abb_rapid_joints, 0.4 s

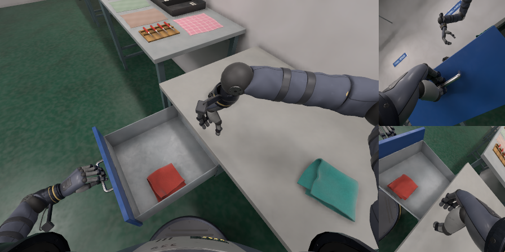R joints 82 37 -88 115 72 -76 38, 447 -73 911, -25 -22 -94, 71 62 -33, 44, tips 15 17 124, 21 76 125, 4 76 125, -13 77 122, -28 78 109. L joints -21 40 6 70 141 -77 -121, 342 348 706, 40 -65 -64, -36 53 -77, 0, tips 15 -41 124, 23 -51 124, 5 -50 123, -13 -53 121, -27 -58 109. Torso joints 669. Base. Head 0 54. Camera 125 2 1370, 59 0 -81, 0 -100 0
T_ROB_R: MoveAbsJ [82.2,36.9,-88.0,114.8,72.2,-75.8,38.0], vmax, fine, tool0;
T_ROB_R: g_MoveTo 44.1;
T_ROB_R: Set_thumb [14.7,17.1,124.3];
T_ROB_R: Set_index [20.9,76.4,125.3];
T_ROB_R: Set_middle [3.8,76.1,124.8];
T_ROB_R: Set_ring [-13.0,77.0,121.8];
T_ROB_R: Set_little [-27.7,78.4,109.3];
T_ROB_L: MoveAbsJ [-20.5,39.5,5.6,70.0,141.4,-77.4,-120.6], vmax, fine, tool0;
T_ROB_L: g_MoveTo 0.0;
T_ROB_L: Set_thumb [14.7,-40.6,123.5];
T_ROB_L: Set_index [23.3,-51.0,124.0];
T_ROB_L: Set_middle [4.7,-50.0,123.1];
T_ROB_L: Set_ring [-12.8,-53.5,121.0];
T_ROB_L: Set_little [-27.2,-58.1,109.1];
Set_torso [668.9];
Set_base [0.0,0.0,0.0];
Set_head [0.0,54.1];

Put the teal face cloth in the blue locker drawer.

T_ROB_R: MoveAbsJ [81.6,51.4,-84.8,114.5,77.6,-69.7,19.2], vmax, fine, tool0;
T_ROB_R: g_MoveTo 44.3;
T_ROB_R: Set_thumb [14.9,16.9,124.2];
T_ROB_R: Set_middle [3.8,76.2,124.8];
T_ROB_R: Set_ring [-13.0,77.1,121.8];
T_ROB_R: Set_little [-27.7,78.6,109.3];
T_ROB_L: MoveAbsJ [-21.6,39.8,6.2,71.3,141.7,-77.0,-120.3], vmax, fine, tool0;
T_ROB_L: Set_thumb [21.1,-78.2,101.7];
T_ROB_L: Set_index [19.0,-34.4,115.2];
T_ROB_L: Set_middle [4.9,-44.5,119.8];
T_ROB_L: Set_ring [-12.0,-49.1,119.1];
T_ROB_L: Set_little [-27.2,-56.9,108.9];
Set_torso [670.1];
Set_base [-0.1,0.0,0.0];
Set_head [0.0,53.9];
